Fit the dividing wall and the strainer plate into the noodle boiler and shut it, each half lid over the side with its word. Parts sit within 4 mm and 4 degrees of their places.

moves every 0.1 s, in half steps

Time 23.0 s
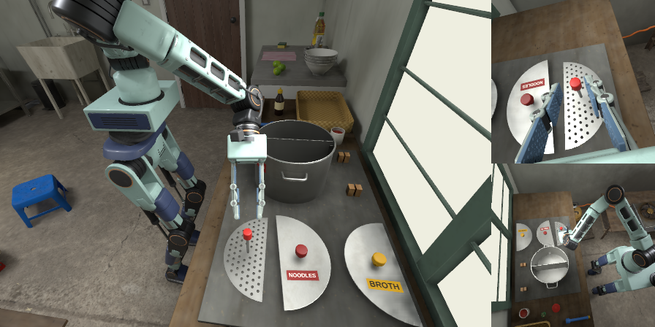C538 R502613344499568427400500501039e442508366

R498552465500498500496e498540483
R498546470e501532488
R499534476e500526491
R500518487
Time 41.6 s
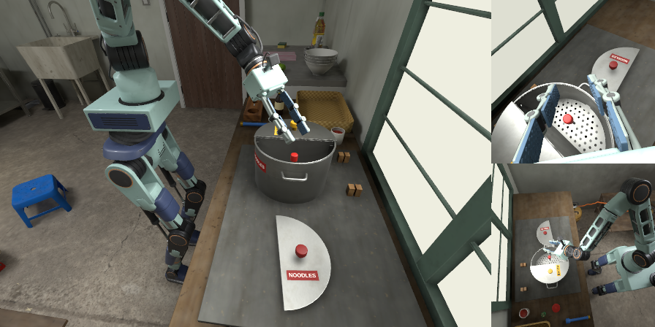C538 R534581383552568448429500429052e438476389

R485506420501464502500e409500470
R485506418502462504500e412504472
R484508419503464501503
R486514424503466501500
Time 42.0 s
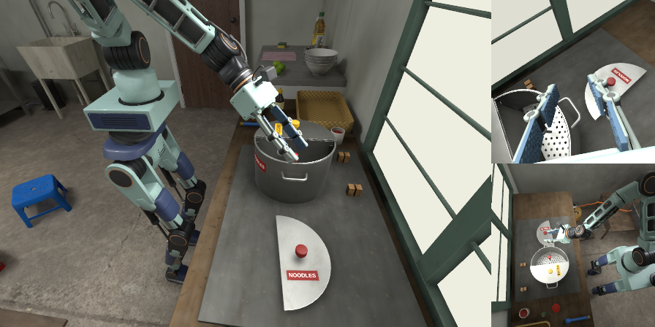C538 R531583366563569464451499413054e420477382

R486524428501466502500
R487532430501466502500
R487544435503470501500
R489556434502470499500
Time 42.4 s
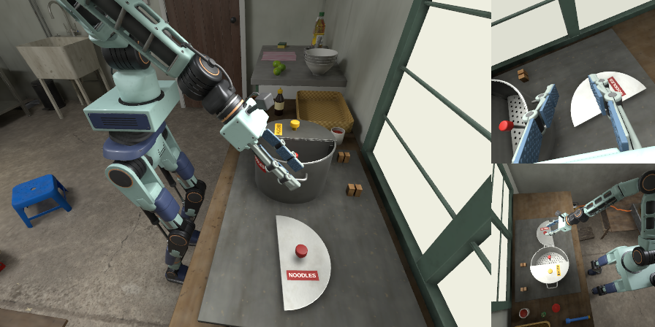C538 R528589350569570481474500404055e414483377

R489572438500472500500
R489582443501474502500
R492588453501478502500e524566459
R492590457500482500500e525570461
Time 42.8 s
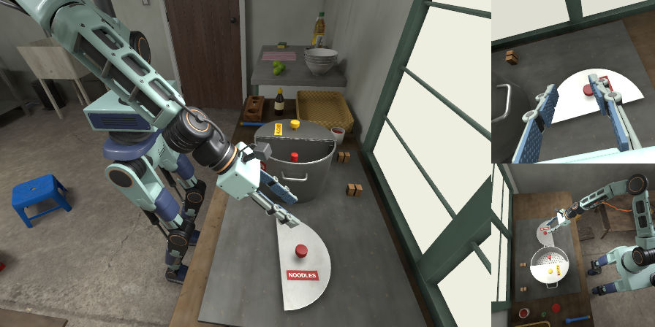C538 R526607338571571496493501400055e417497367

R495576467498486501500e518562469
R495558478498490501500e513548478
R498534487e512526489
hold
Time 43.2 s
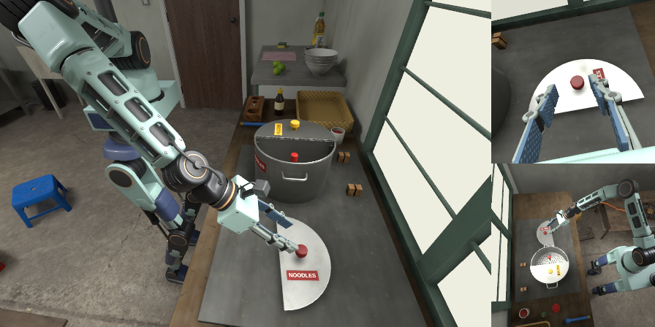C538 R525620333571571501502500400055e421507362

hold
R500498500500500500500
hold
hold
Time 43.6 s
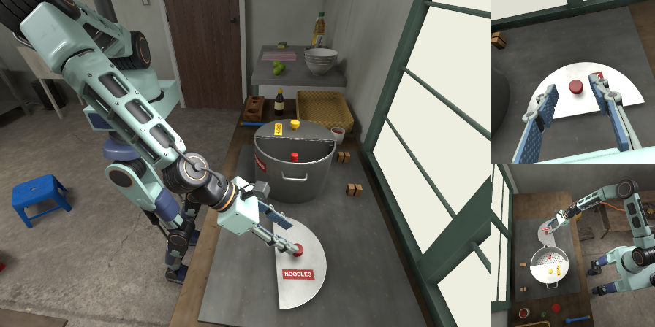C538 R525620333571571501502500400055e421507362

hold
hold
R496518504500500500497
R494536510500500500492
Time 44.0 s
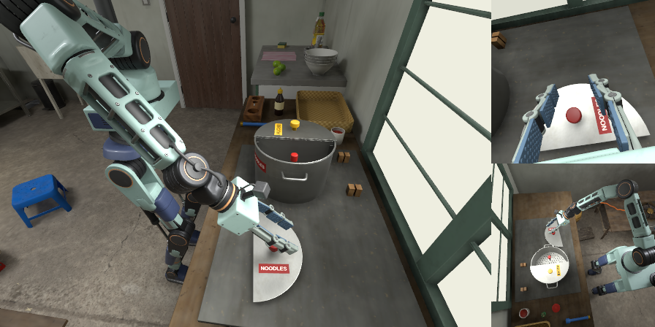C538 R525621333571571501501500400052e421508361

R493550513
R494554510
R497548504
R500538500
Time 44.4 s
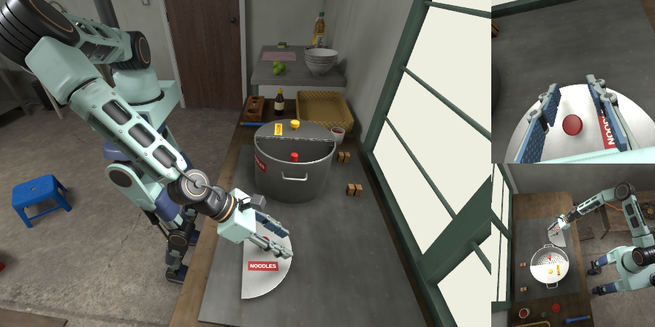C538 R524632335571571501501500400047e418518358

R500520500
R500506500500500500497
hold
R500500500500500500460
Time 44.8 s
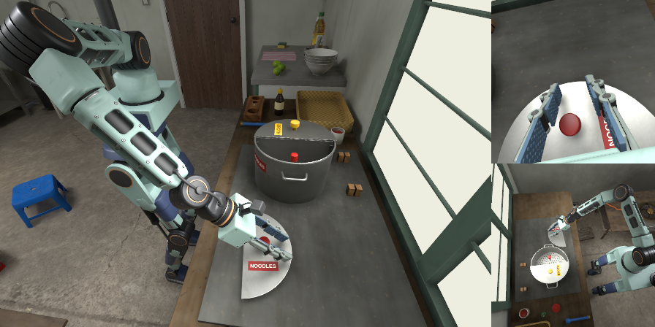C538 R524635335571571501502500400044e418520357

R500500500500500500460
R500500500500500500462
hold
hold
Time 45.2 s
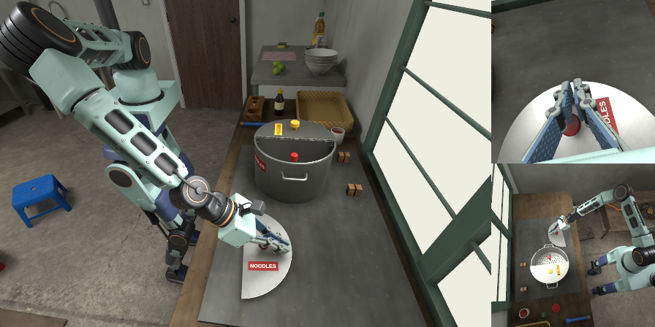C538 R524635335571571501501500400000e418520357

hold
hold
hold
R500500500500500500540
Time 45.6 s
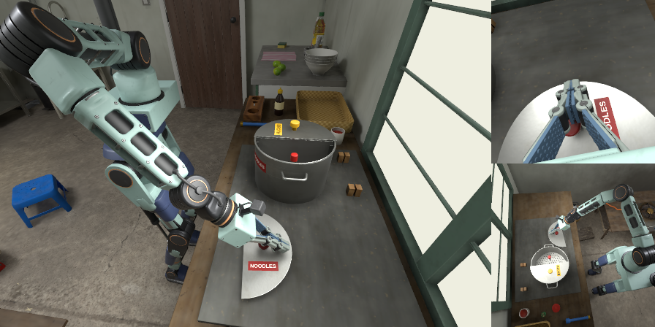C538 R524635335571571501501500400000e418520357

R500500500500500500540
R500500500500500500540
R500500500500500500540
R500500500500500500533
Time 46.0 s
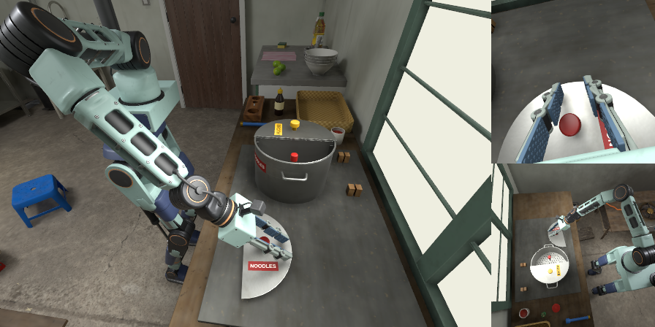C538 R524635335571571501501500400045e418520357

hold
hold
hold
R492500506
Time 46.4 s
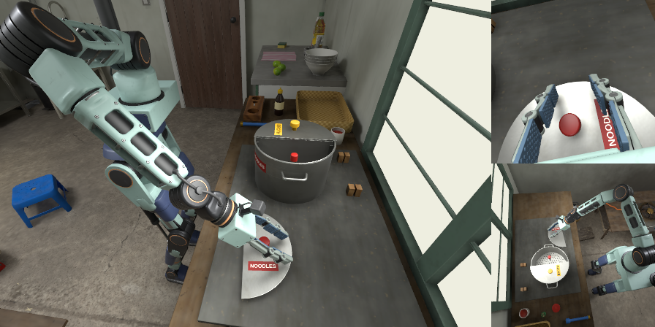C538 R524635335571571501502500400056e418520357

R479500513
R467500514500500500494
R456502515
R455502514500500500490
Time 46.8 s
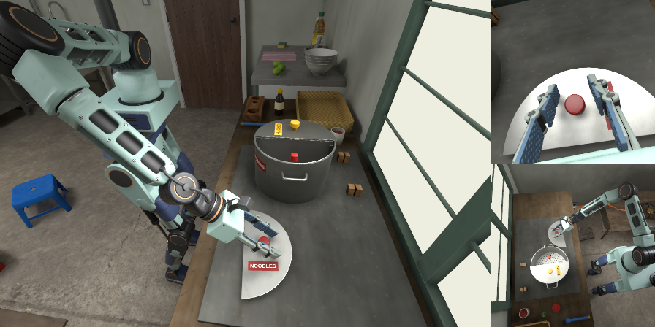C538 R516635338571571501501500400048e411520357

R461502506
R474502502
hold
hold
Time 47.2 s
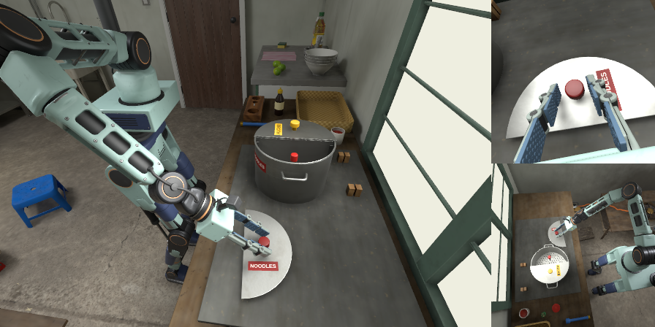C538 R511635339571570501501500400046e405520357

R500500500500500500460
R500500500500500500460
R500500500500500500460
hold
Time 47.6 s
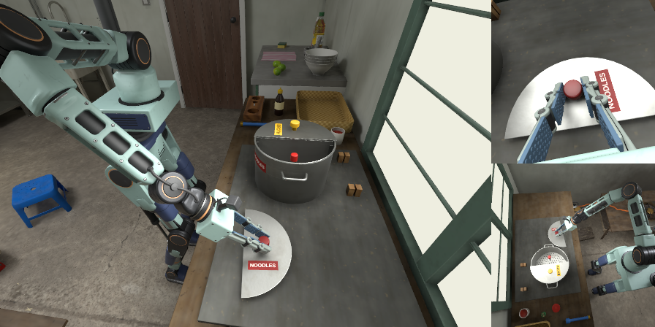C538 R511635338571571501501500400029e405520357

hold
hold
R501478502
R501454502
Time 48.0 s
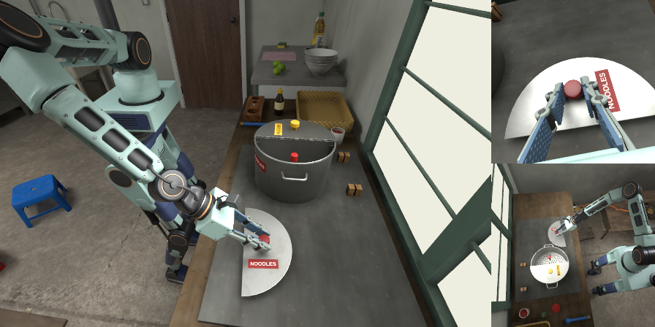C538 R512632339571570501501500400028e405519357

R500424500500508500500
R500404500500518500500
R500396500500526500500
R500396500500532500500
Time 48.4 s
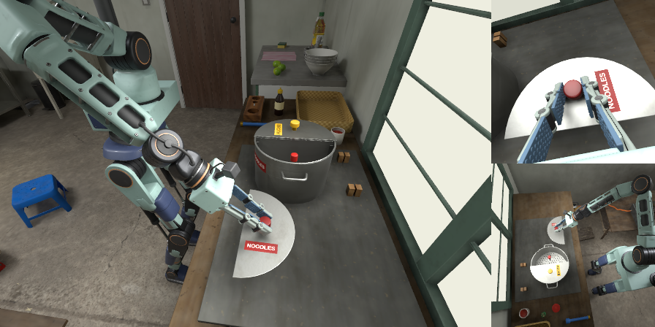C538 R512612339570571490486500401028e402503364

R501400502500536500500
R501400502500536500500
R503400501502538499500
R504408504501536497500
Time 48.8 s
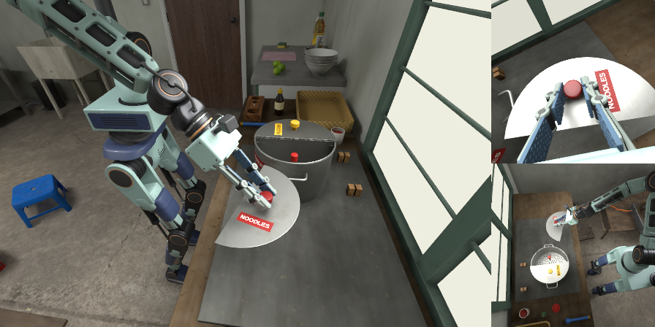C538 R512590339564571471458500409028e398488373

R508418512499536498500
R509432518499536498500
R515446530500538500500
R520464539500538500500
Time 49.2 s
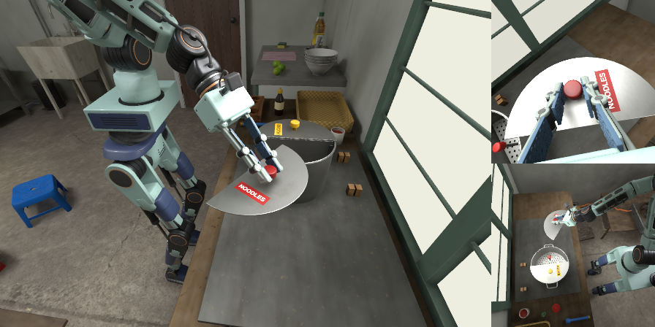C538 R514576344553571454435500424028e402478382

R526482547500536500500
R529496553499534498500
R531508563499536498500
R533516571500538500500
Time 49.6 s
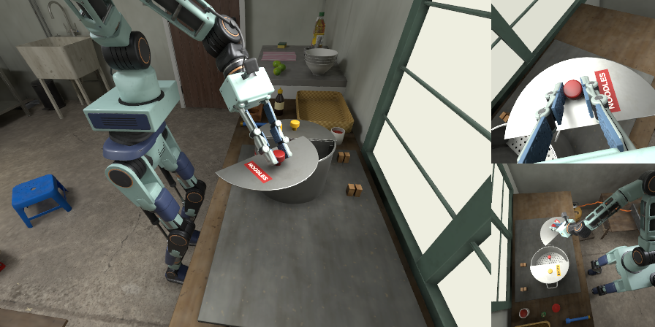C538 R520577357539571441416500445028e419476384

R534520572500536500500e613524502
R534520572500536500500e614532503
R531520571501538497500e616536513
R535520574501538497500e616540522
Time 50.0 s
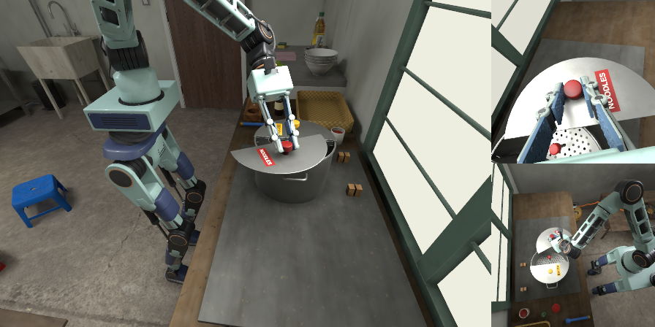C538 R527581373521571432404500471028e444482385

R536522576500538500500e614546530
R536522576500536500500e607550538
R535520574499534498500e598550543
R532520569501532497500
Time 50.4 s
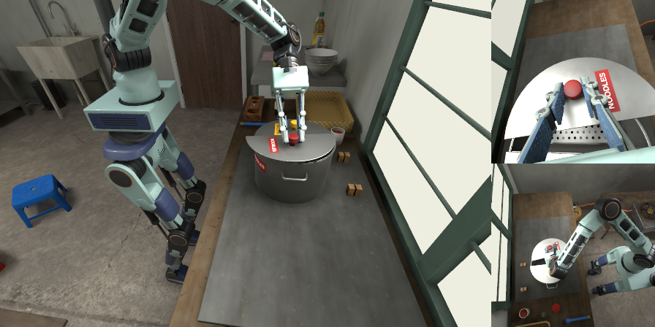C538 R534586389501571429400500498028e467493393

R525516555501526497500
R515510535499516498500
R507504519500508500500
R503500505502502499500
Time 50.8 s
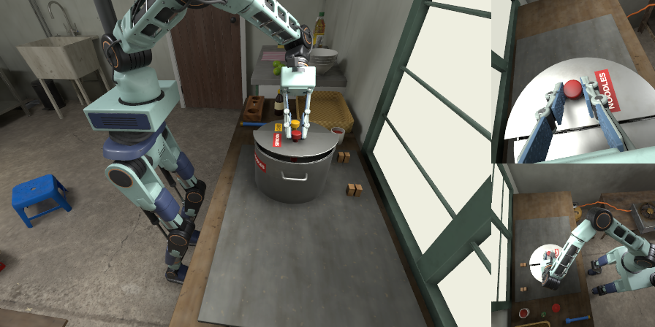C538 R537589396493571430400500509028e477499400

hold
hold
R501512502
R503524501501500502500
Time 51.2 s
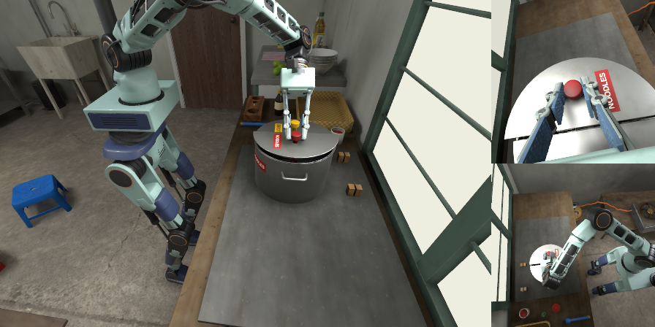C538 R537590396494571430400500509028e477499400

R502526499
R500520500e506516495
R499514503500498500500
R500512500
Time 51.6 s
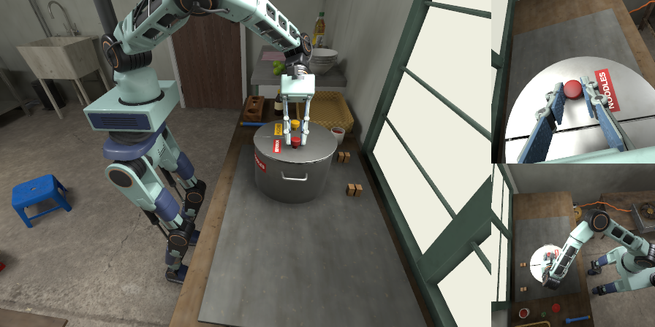C538 R537594396493571430400499509028e479502399

R500510500
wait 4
R501504502
hold
hold
hold
R501504502500500500519
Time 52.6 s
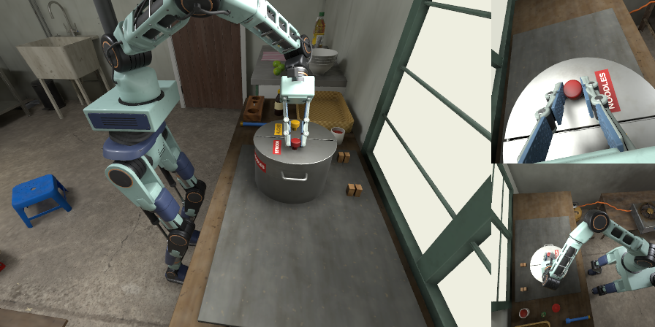C538 R537595396493571430400499509028e479503399

hold
hold
R499498498
hold
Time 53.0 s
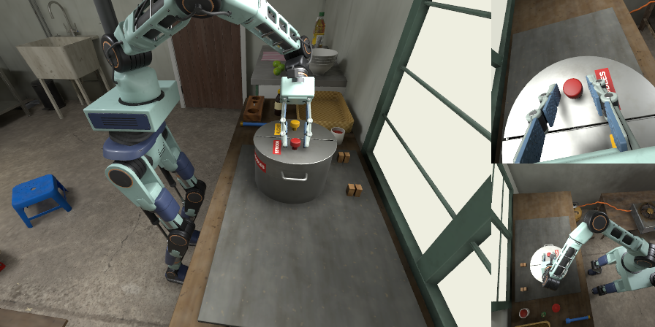C538 R537596396493571430400499509048e480503399

hold
R501498502
R501484502
R500468504
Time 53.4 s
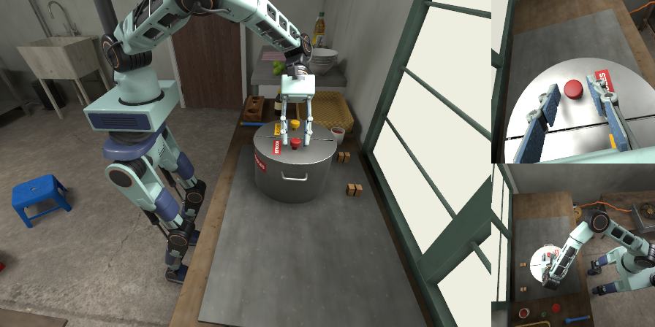C538 R537593396493571430400499509048e479502400

R500446509e486474503
R501432511e483468506
R501426511e480464510
R501428511e481466512
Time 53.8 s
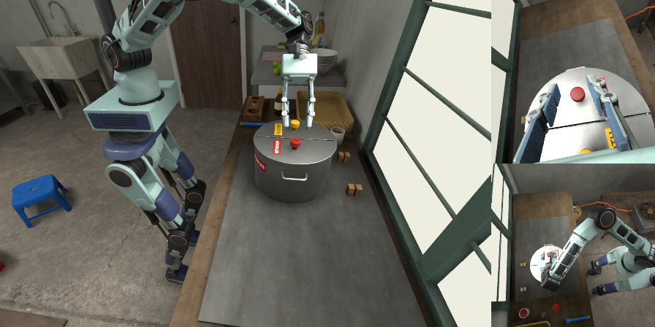C538 R537579399494571430400499508048e475495401

R500446509
R500468504
R501484502
hold
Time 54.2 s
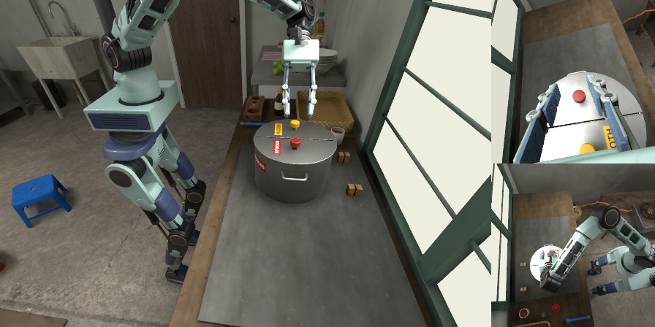C538 R537572400493571430400499508048e473491403

R500500500
hold
hold
hold
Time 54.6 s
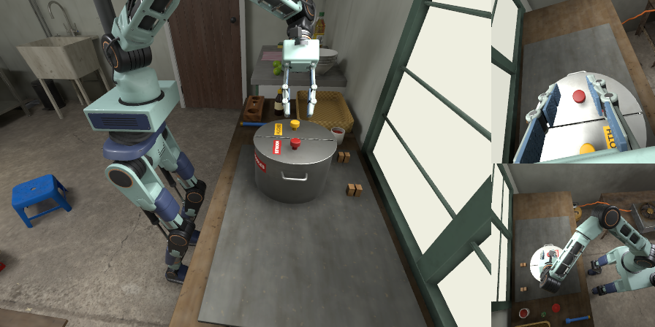C538 R537572400493571430400499509048e473491403

hold
hold
hold
hold
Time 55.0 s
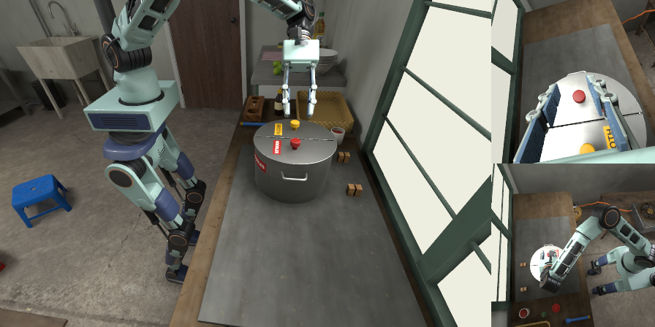C538 R537572400493571430400499509048e473491403

done
